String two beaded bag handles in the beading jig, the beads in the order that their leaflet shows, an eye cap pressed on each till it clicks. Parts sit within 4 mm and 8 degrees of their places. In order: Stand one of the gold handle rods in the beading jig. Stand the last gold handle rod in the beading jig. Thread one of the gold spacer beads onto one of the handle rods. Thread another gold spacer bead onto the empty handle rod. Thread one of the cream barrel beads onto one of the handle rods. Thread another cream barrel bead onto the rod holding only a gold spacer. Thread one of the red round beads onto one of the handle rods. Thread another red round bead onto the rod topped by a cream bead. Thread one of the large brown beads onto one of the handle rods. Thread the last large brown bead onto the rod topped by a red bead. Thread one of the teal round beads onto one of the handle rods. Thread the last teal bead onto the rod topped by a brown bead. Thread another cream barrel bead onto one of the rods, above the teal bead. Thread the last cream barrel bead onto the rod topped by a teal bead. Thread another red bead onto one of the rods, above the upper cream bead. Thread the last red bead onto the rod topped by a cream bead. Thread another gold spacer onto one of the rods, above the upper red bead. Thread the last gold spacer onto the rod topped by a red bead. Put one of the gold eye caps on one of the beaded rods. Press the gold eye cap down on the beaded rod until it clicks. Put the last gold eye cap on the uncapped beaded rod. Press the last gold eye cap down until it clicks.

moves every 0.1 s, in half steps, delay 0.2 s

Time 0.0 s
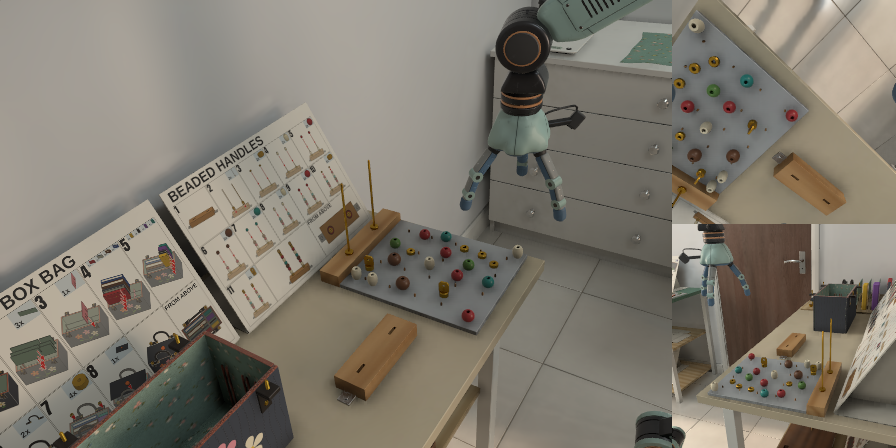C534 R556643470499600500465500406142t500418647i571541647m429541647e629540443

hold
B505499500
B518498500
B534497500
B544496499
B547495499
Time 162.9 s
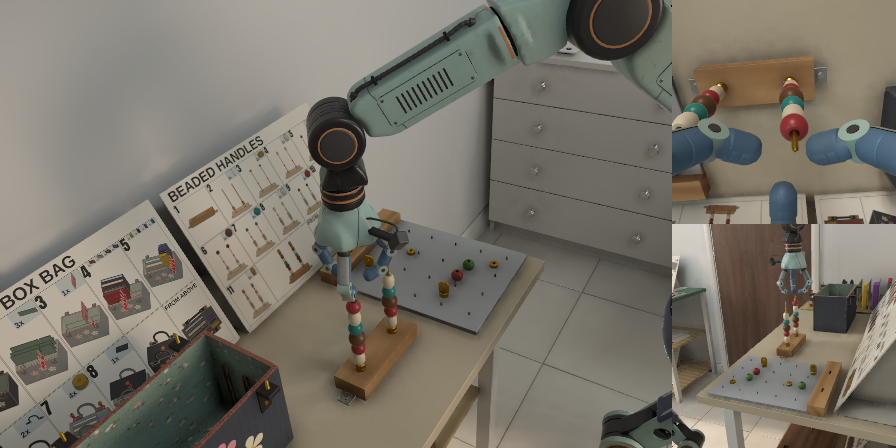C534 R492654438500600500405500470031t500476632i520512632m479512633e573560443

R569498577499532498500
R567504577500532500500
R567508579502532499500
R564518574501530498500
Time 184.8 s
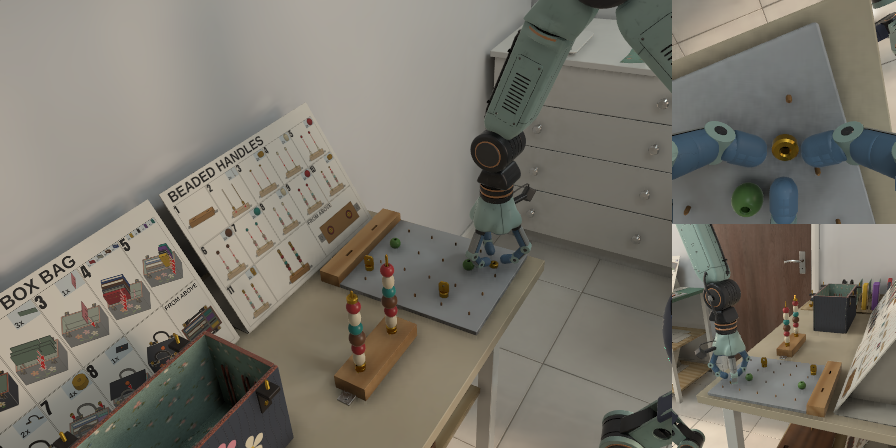C534 R555703500500600500509500400025t500480632i518510632m483510632e584560477

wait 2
R500502500
R500506500
R500500500
Ri500500501m499500501
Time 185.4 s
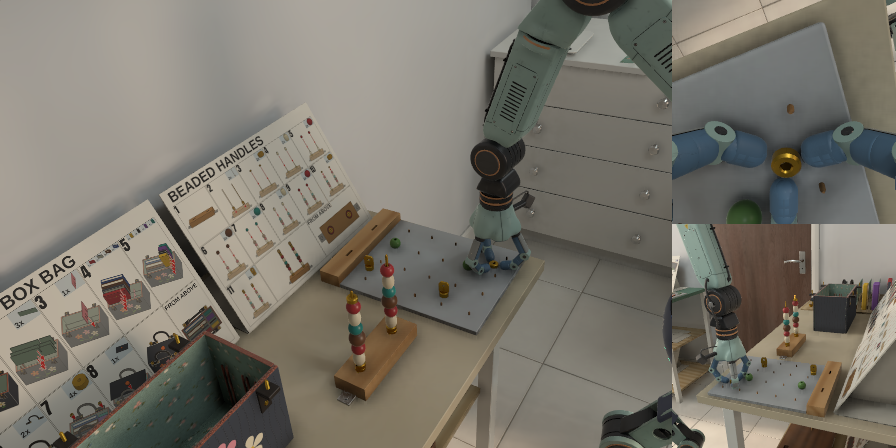C534 R555704500499600500509500400024t500480632i518510632m483510632e583561478

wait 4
Rt500505500i496498500m504498500
hold
Ri496498500m504498500
R500502500t500504500i496498500m504498500
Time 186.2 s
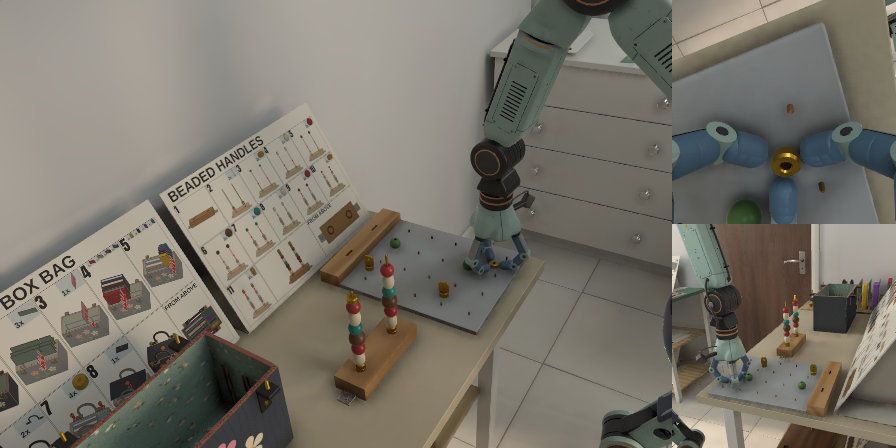C534 R555704500500600500509500400019t500483632i516509633m485509633e584561478

Rt500504500i496498500m504498500
Rt500499500i499499500m501500500
Rt500500498i496498497m503498497
Rt500501498m504498497
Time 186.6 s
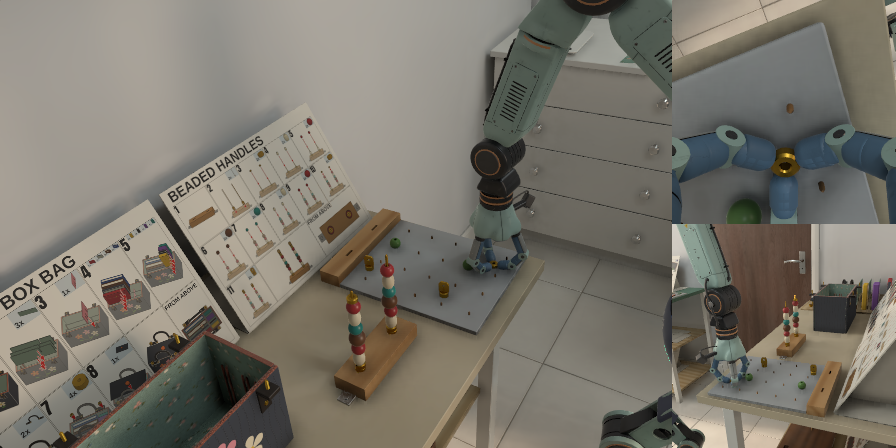C534 R555704500500600500509500400015t500485633i514508633m486508633e584561478

Rt500503498
Rt500503499
hold
hold
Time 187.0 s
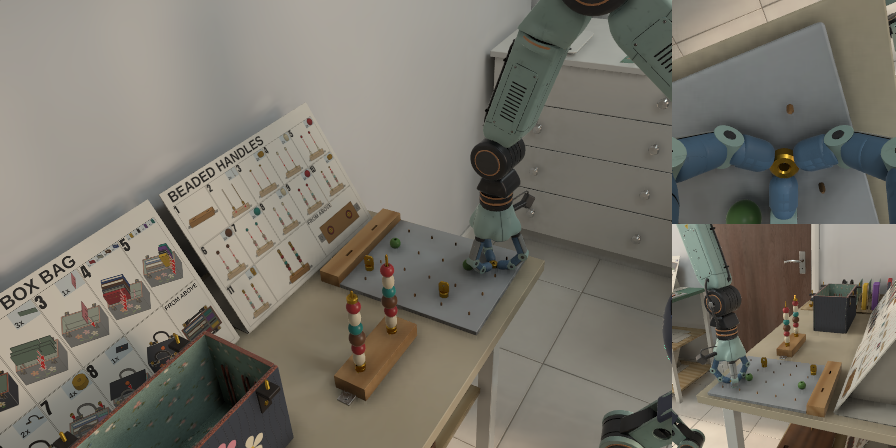C534 R555704500500600500509500400014t500485632i513508632m487507632e583561478

R500488500
R499474498
R499450496500502500500
R492430494500506500500
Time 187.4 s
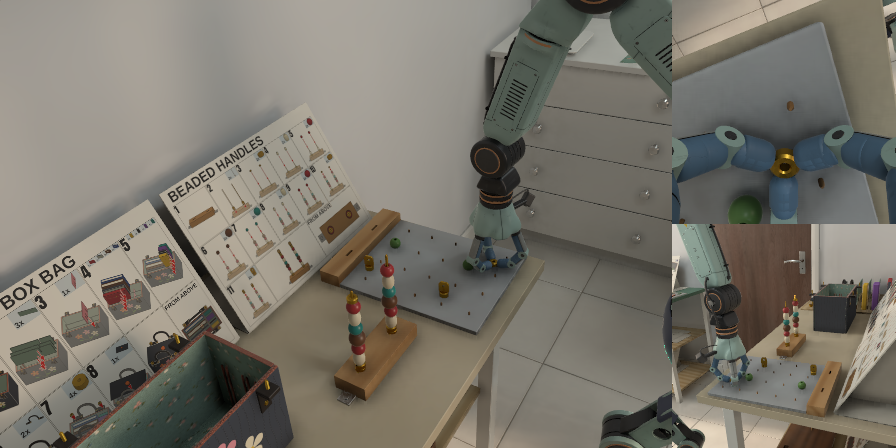C534 R555701500500600500509500400014t500485632i513508632m487507632e585559477

R473426478500512500500
R452432461499516498500
R439442450499518498500
R431450444500518500500
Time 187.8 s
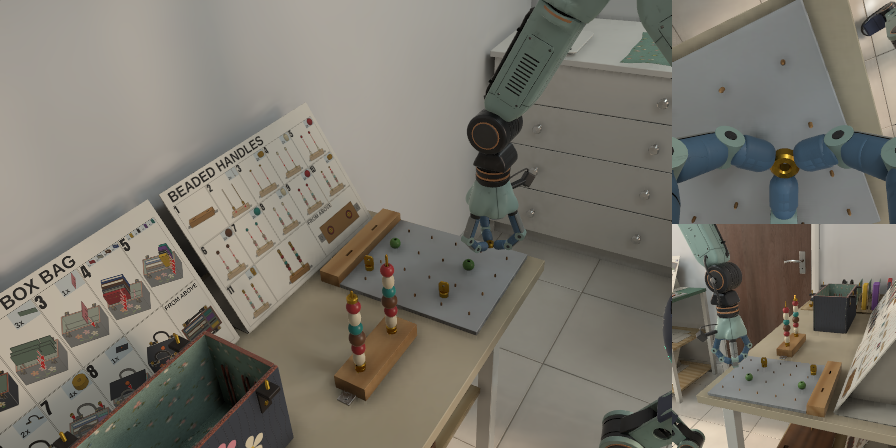C534 R548684493500600500499500400014t500485632i513508632m487507632e592551468

R431454444500518500500
R431454444498518501500
R430454442498518501500
R430454442500518500500
